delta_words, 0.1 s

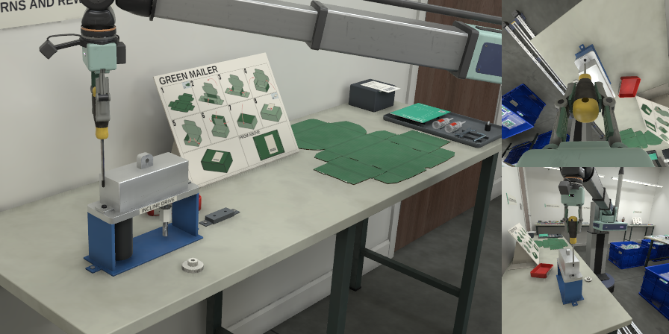R -261 468 1407, 0 100 0, -34 0 94, 31. Camera 1581, 2 38 93, 100 -5 0

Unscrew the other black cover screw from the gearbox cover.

R down 23 away 1 close 3
